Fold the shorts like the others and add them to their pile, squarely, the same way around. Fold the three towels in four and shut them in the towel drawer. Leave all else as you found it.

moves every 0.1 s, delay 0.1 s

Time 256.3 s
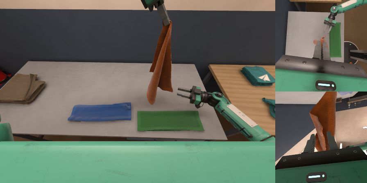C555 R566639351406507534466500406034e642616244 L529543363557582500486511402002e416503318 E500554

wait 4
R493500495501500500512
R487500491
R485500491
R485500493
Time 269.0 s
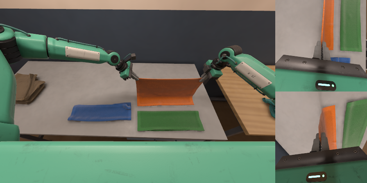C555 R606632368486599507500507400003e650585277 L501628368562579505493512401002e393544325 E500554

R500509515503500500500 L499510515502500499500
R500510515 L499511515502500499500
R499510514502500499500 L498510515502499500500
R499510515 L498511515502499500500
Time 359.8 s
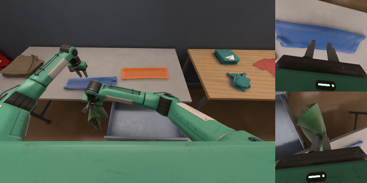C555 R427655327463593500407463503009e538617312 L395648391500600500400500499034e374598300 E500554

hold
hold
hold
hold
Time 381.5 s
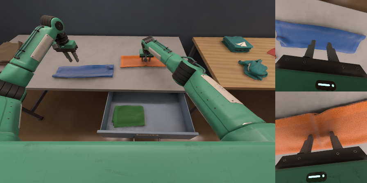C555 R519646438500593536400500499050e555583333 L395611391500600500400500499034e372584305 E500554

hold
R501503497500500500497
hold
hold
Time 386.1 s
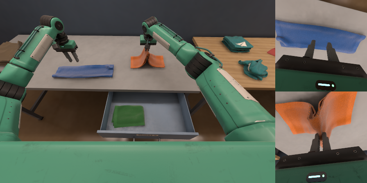C555 R519617433500594535400500500008e569573335 L395611391500600500400500499034e372584305 E500554

R501475494
R501473494
R501474493
R501475492
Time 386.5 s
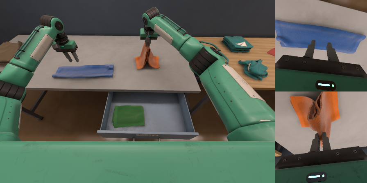C555 R519604431500594535400500500008e571568335 L395611391500600500400500499034e372584305 E500554

R501477491
R502479489
R503481485
R504482482
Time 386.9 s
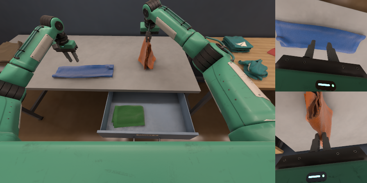C555 R519596428500594535400500500008e574565335 L395611391500600500400500499034e372584305 E500554

R505483479
R506485479e515497498
R504491485
hold
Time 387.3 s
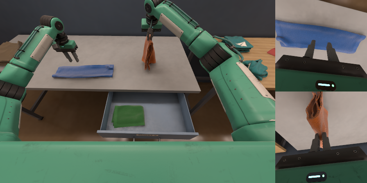C555 R520589420500593536400500500008e581565334 L395611391500600500400500499034e372584305 E500554

hold
hold
hold
hold
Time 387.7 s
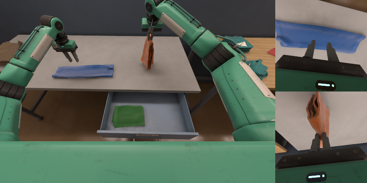C555 R521589419500594535400500500008e582564334 L395611391500600500400500499034e372584305 E500554

hold
R502499500
hold
hold
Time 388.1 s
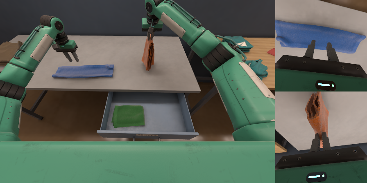C555 R521589419500594535400500500008e582564334 L395611391500600500400500499034e372584305 E500554

hold
hold
hold
hold
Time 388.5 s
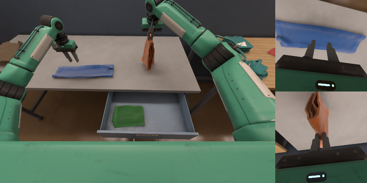C555 R521589419500594535400500500008e582564334 L395611391500600500400500499034e372584305 E500554

hold
hold
hold
hold
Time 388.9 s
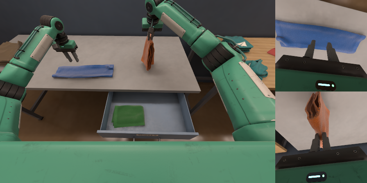C555 R521589419500594535400500500008e582564334 L395611391500600500400500499034e372584305 E500554

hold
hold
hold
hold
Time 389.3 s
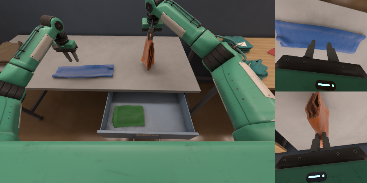C555 R521589419500594535400500500008e582564334 L395611391500600500400500499034e372584305 E500554

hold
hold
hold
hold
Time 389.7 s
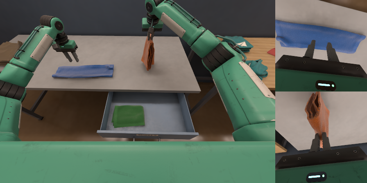C555 R521589419500594535400500500008e582564334 L395611391500600500400500499034e372584305 E500554

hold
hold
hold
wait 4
R510497487
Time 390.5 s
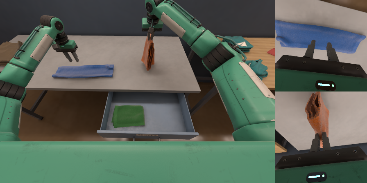C555 R521589419500594535400500500008e582564334 L395611391500600500400500499034e372584305 E500554

R519496476
R525496472
R524496472
R523497472
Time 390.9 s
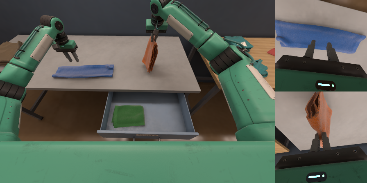C555 R528588410500593536400500500008e595568331 L395611391500600500400500499034e371584305 E500554

R523497472
R524497472e529504487
R524497472500500501500e529503486
R524497472
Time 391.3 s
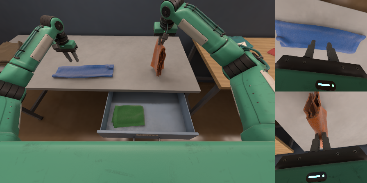C555 R538587399500593536400500500008e608570325 L395611391500600500400500499034e372584305 E500554

R524498473
R524499473
R524498473
R524498473
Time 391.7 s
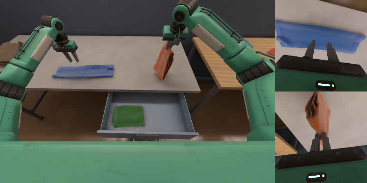C555 R547587389499593536400500500008e617572320 L395612391500600500400500499034e371584305 E500554

R523499473
R523499473
R524500473
R525500473
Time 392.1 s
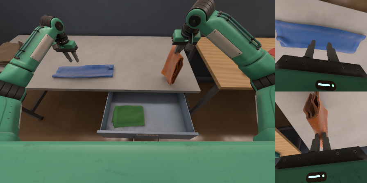C555 R556586378500593536400500500008e628573311 L395612391500600500400500499034e371584305 E500554

R525499474
R524500473e524497475
R524500474500501500500
R524500474
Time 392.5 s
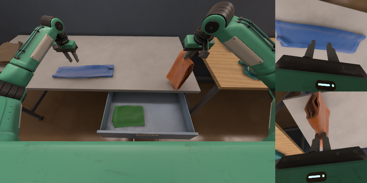C555 R567587367500593536400500500008e638573301 L395611391500600500400500499034e371584305 E500554

R525500473
R525501473
R524501474
R523502474499501500500
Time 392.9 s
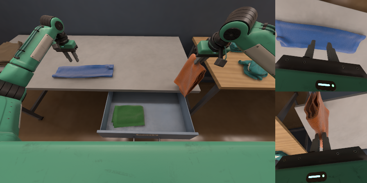C555 R577587356500593536400500500008e648571287 L395611391500600500400500499034e371584305 E500554

R523502475
R523502475
R523502474
R524505473
